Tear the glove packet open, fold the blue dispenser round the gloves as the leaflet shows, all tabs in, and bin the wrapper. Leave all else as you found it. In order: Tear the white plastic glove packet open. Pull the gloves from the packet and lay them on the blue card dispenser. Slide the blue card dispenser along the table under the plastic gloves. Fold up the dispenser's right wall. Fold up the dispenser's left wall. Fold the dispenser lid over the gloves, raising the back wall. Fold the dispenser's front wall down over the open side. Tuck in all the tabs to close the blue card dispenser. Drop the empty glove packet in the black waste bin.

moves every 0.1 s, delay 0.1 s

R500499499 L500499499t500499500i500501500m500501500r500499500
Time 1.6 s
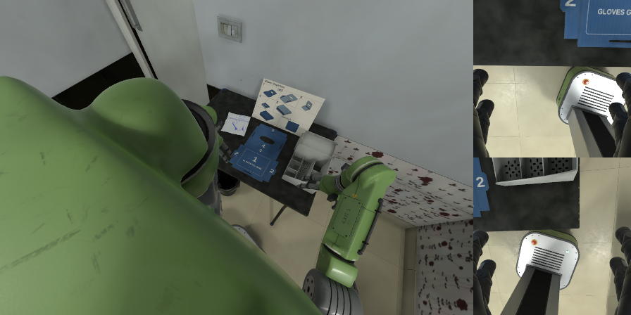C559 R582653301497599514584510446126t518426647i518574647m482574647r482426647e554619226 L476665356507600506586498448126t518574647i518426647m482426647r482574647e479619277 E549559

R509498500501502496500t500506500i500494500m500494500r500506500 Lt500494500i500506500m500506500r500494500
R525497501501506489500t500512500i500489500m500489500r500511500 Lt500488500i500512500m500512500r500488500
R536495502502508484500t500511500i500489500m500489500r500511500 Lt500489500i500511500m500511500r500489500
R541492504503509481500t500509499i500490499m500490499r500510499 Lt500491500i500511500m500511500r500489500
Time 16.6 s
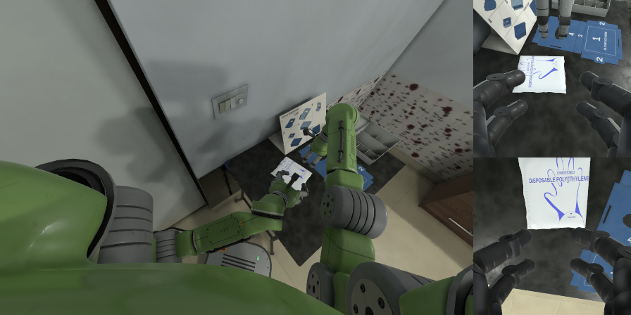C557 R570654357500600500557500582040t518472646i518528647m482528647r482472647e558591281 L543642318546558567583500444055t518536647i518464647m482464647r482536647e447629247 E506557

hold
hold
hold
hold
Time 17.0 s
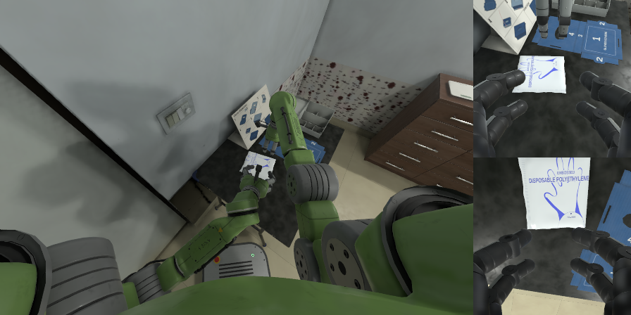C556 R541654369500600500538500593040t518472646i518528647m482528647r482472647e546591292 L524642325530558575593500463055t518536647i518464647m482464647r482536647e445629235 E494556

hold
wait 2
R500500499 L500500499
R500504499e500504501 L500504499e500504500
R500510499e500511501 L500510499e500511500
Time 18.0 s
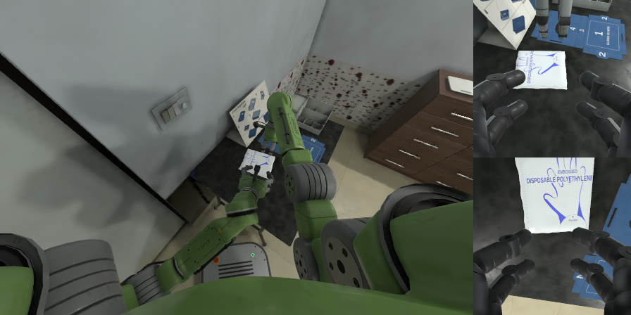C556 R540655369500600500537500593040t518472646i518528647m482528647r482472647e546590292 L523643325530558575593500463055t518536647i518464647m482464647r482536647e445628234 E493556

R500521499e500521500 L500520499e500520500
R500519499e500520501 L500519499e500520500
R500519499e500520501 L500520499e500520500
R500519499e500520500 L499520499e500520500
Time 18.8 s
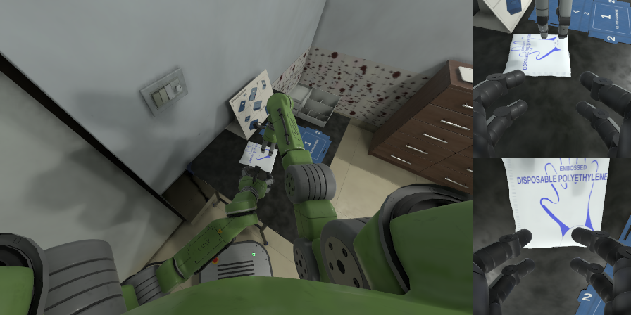C556 R540656369500600500537500593040t518472646i518528647m482528647r482472647e546591292 L523643325530558575593500463055t518536647i518464647m482464647r482536647e445629234 E493556

R500519499e500520501 L500520499e500520500
R500519499e500520500 L500519499e500520500
R500515499e500518500 L500515499e501519501
R500510499e500514500 L500509499e502515501
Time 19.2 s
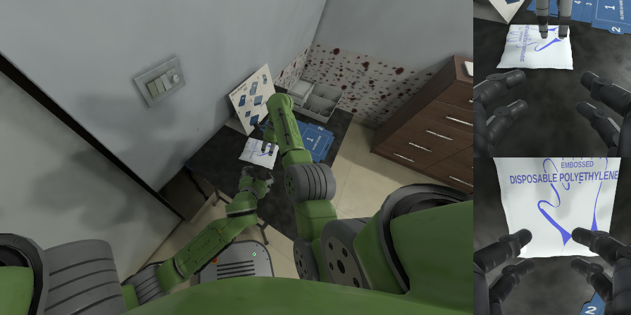C556 R540655369500600500537500593040t518472646i518528647m482528647r482472647e546591292 L523643325530558575593500463055t518536647i518464647m482464647r482536647e445629234 E493556

L500503499
hold
hold
hold
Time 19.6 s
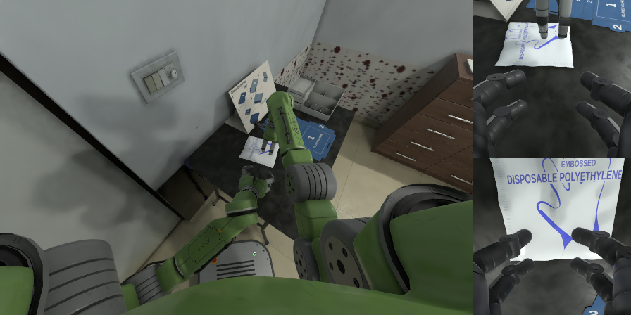C556 R540654369500600500537500593040t518472646i518528647m482528647r482472647e546591292 L523642325530558576593500463055t518536647i518464647m482464647r482536647e446630235 E493556

Lt500504500i500498500
Lt500519499i500486500
Lt500518500i500486500
Lt500514500i500486500
Lt500507500i500489500
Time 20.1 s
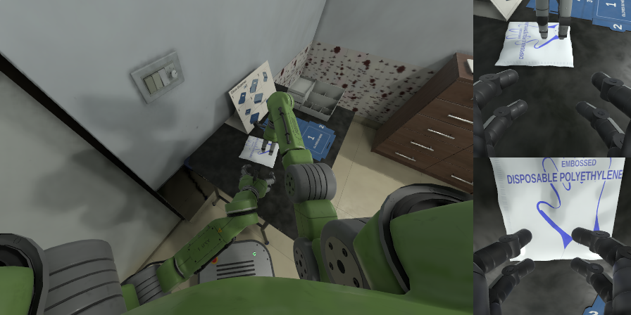C556 R540654369500600500537500593040t518472646i518528647m482528647r482472647e546591292 L523642325530558575593500463081t518551647i518454647m482464647r482536647e446630235 E493556

Li500492500
hold
hold
hold
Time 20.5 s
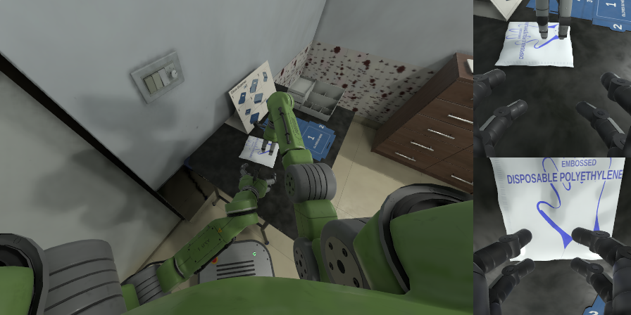C556 R540654369500600500537500593040t518472646i518528647m482528647r482472647e546591292 L523642325530558575593500463099t518558647i518443647m482464647r482536647e446630235 E493556

hold
R486503498e495507500 L498508516504500498500e500501500
R474508497500499500500 L497517533508499497500
R477516497e492519500 L495519539510499497500e504504501
R487519499 L496516536509499496500
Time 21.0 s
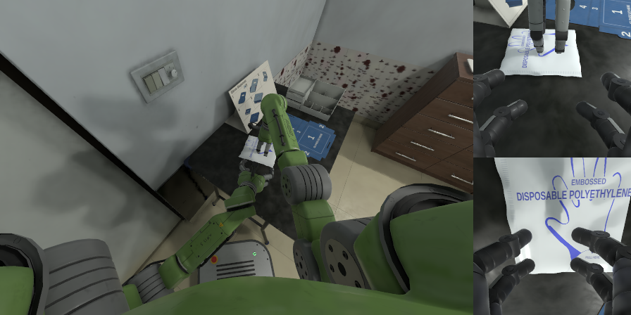C556 R534656369500600500536500593040t518472646i518528647m482528647r482472647e544593292 L523646335531552580593500464099t518558647i518443647m482464647r482536647e447630235 E493556

R495513499 L498510522506500497500
R499503499
Re500505498 L499500499501500500500e500509500
R500499498501500500500 Le501509501
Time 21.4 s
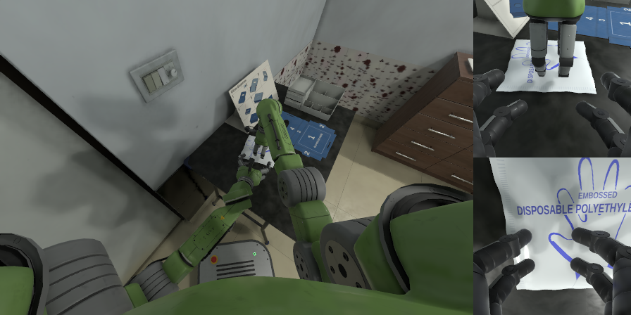C556 R531661368500600499536500593040t518472646i518528647m482528647r482472647e543597292 L522649343532546583593500464099t518558647i518443647m482464647r482536647e448631236 E493556

hold
hold
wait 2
R500500499
R499502499e500506501 Le500499500
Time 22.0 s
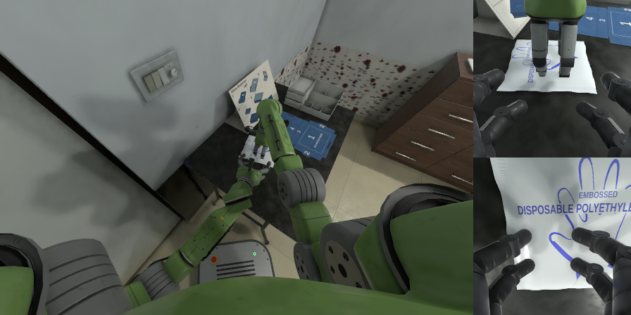C556 R532661368500600500536500593040t518472646i518528647m482528647r482472647e543598292 L522649343532545583593500464099t518558647i518443647m482464647r482536647e449633236 E493556

R499504500e500509501 Le500498500
R500504500e500508501 Le500498500
R500504499e500506501 Le500498500
R500504499
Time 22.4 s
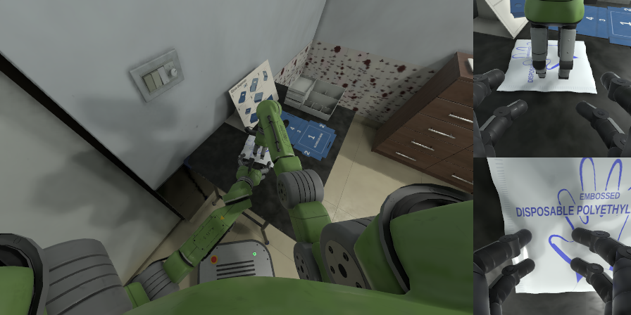C556 R532662369500600500536500593040t518472646i518528647m482528647r482472647e543601292 L522649343532546583593500464099t518558647i518443647m482464647r482536647e449632236 E493556

R500504499
R500503499
R500504499
R500499499
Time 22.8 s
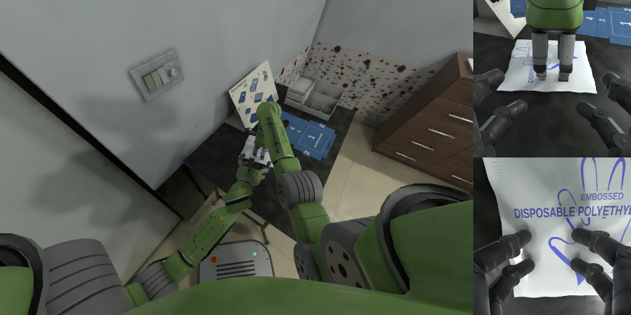C556 R532663369500600500536500593040t518472646i518528647m482528647r482472647e543602292 L522649343532545583593500464099t518558647i518443647m482464647r482536647e449632236 E493556

hold
hold
hold
hold
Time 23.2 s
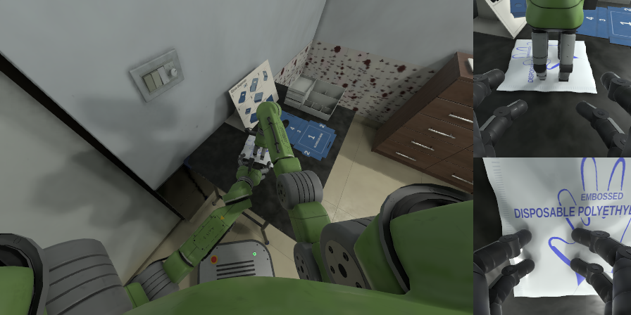C556 R532663369500600500536500593040t518472646i518528647m482528647r482472647e543602292 L522649343532545583593500464099t518558647i518443647m482464647r482536647e449632236 E493556

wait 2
R500500500t500503500i500496500m500496500r500504500 L501500503
R501501501t500505500i500495500m500495500r500505500 L503501507
R501501502i500495500m500495500r500506500 L503501508
R501500502t500505500i500495500m500495500r500506500 L503501508
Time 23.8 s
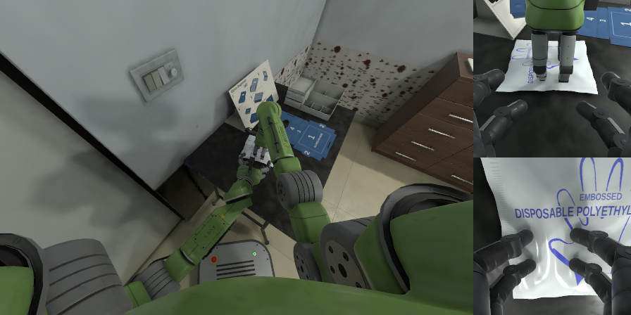C556 R532663369500600500536500593035t518475646i518525647m482525647r482474647e543602293 L522649345532546583593500464099t518558647i518443647m482464647r482536647e450632237 E493556

R501500502t500505500i500495500m500495500r500506500 L503502508
R501500502t500504500i500495500m500495500r500506500 L504501508
R501500502t500505500i500495500m500495500r500506500 L503502507
R501500502t500505500i500495500m500495500r500506500 L503501507
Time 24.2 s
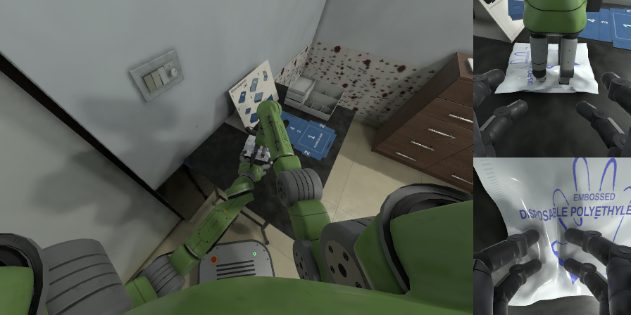C556 R532663370500600500536500593023t518481646i518520647m482520647r482481647e543601294 L524650349532545583593500464099t518558647i518443647m482464647r482536647e452632240 E493556

R501500502t500505500i500495500m500495500r500506500 L503501507
R501500502t500505500i500495500m500495500r500506499 L503501508
R502500502t500505500i500495500m500495500r500507499 L503502508
R502501502t500505500i500495500m500495500r500506499 L503502508
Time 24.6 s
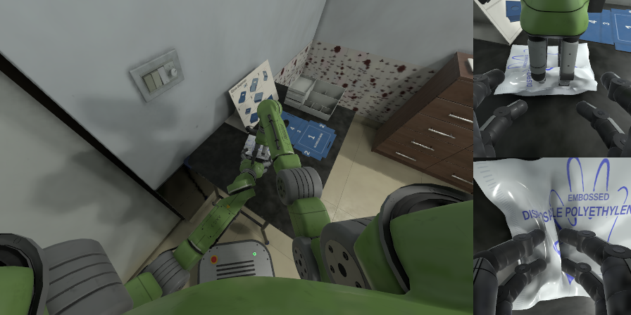C556 R533663372500600500536500593012t518486647i518514647m482514647r482486647e543601295 L525651352532545583593500464099t518558647i518443647m482464647r482536647e455632243 E493556

R501501502t500505500i500495500m500495500r500506500 L503501507
R501500502t500505500i500495500m500495500r500505500 L503501507
R501500502t500506500i500494500m500494500r500506500 L503501508
R501501502t500506500i500494500m500494500r500506500 L503501508
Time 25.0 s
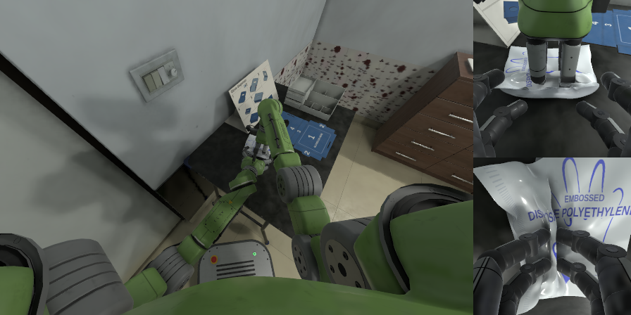C556 R533663373500600500536500593002t518492647i518509647m482509647r482492647e543601296 L527652356532545583593500464099t518558647i518443647m482464647r482536647e457632246 E493556

Rt500507499i500493499m500493499r500507499 L503501508
Rt500502499m500492499r500504499 L503501507
Rt500513493i500482491m500483491r500518491 L502501504
R500502499t500523487i500470482m500470482r500531481
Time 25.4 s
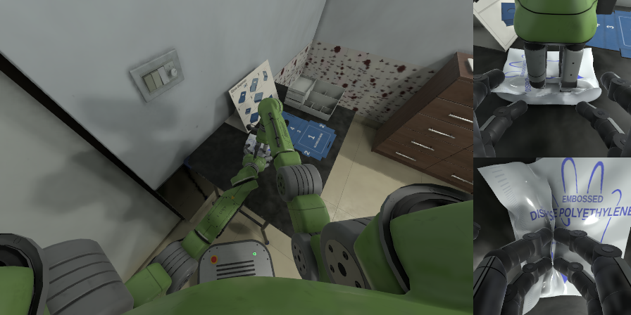C556 R533663374500600500536500593000t518493648i518508649m482507649r482492649e543600297 L528653360532546583593500464099t518558647i518443647m482464647r482536647e459632249 E493556

Rt500530482i500461473m500462473r500540472
Ri500462474
Rm500462474
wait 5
R500494499e500501501
R500487499e500501501
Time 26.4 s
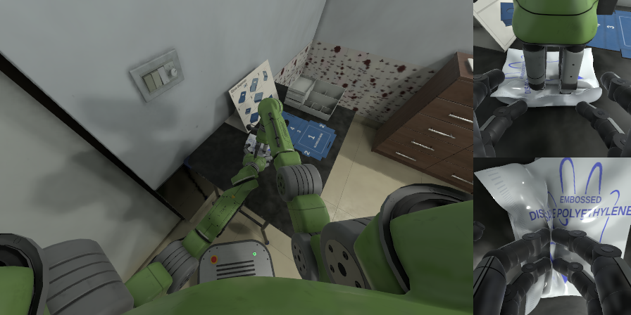C556 R533663374500600500536500593000t518493648i518507647m482507648r482492648e543600297 L528653360532545583593500464099t518558647i518443647m482464647r482536647e459632249 E493556

R500483500e500497502
R500481500e500493502
R499481499
R500484499
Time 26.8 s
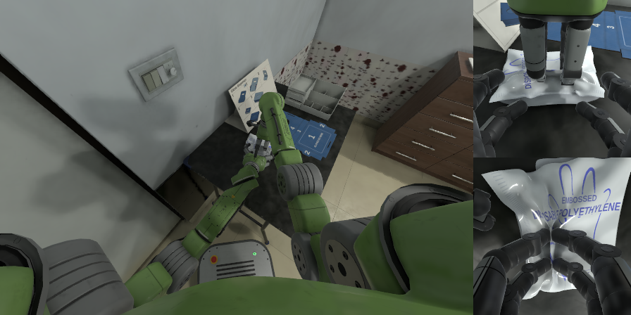C556 R534656374500600500536500593000t518493648i518507647m482507648r482492648e543599297 L528652360532545583593500464099t518558647i518443647m482464647r482536647e459632249 E493556

R501496502
R501508505
R501515505
R502515504
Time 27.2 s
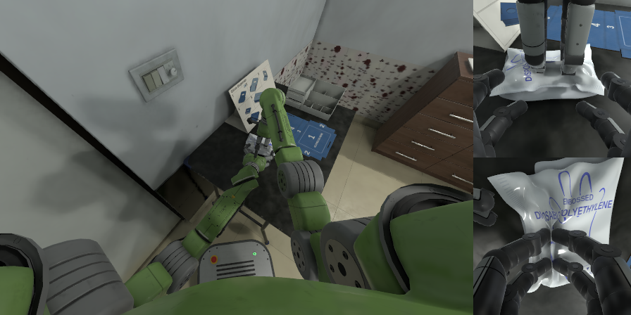C556 R534655375500600500536500593000t518493648i518507647m482507648r482492648e543598298 L528653360532545583593500464099t518558647i518443647m482464647r482536647e459632249 E493556

R502515503
R501514503
R501508502
hold
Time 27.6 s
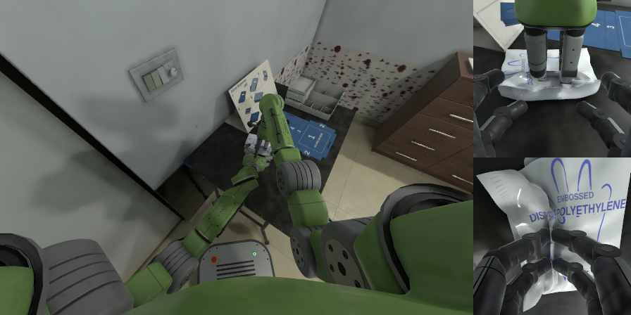C556 R535662377500600500536500593000t518493648i518507647m482507648r482492648e543600300 L528653360532545583593500464099t518558647i518443647m482464647r482536647e459632249 E493556

hold
hold
hold
L503500508
L506500516
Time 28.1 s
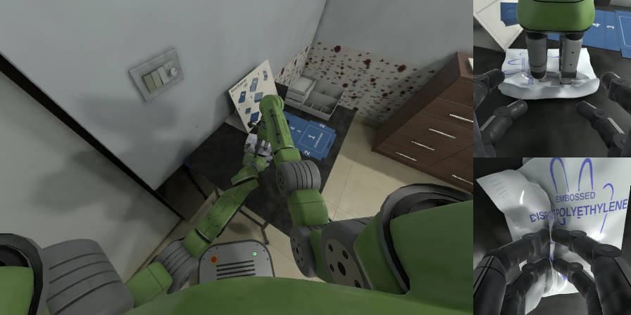C556 R535662377500600500536500593000t518493648i518507647m482507648r482492648e543601300 L528653360532545583593500464099t518558647i518443647m482464647r482536647e459632249 E493556

L507501518
L506502516
L503506510
L501511504
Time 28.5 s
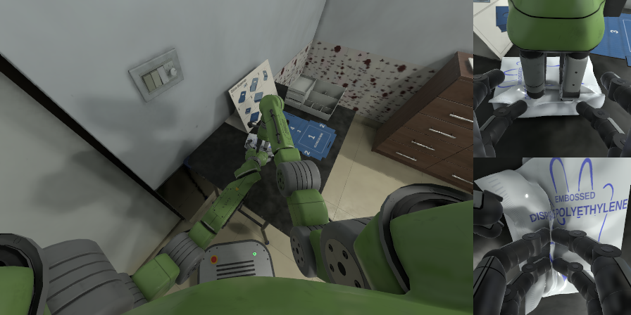C556 R535662377500600500536500593000t518493648i518507647m482507648r482492648e543601300 L531653368532546583593500464099t518558647i518443647m482464647r482536647e464631255 E493556

R499499499 L500513500
L500512499
L500511499
L500510499
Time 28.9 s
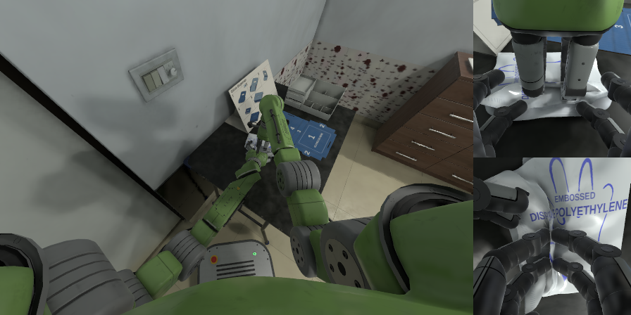C556 R535662377500600500536500593000t518493648i518507647m482507648r482492648e543601300 L532659369532546583593500464099t518558647i518443647m482464647r482536647e464632256 E493556

L499510498
L499513498
L499517498
L498520498
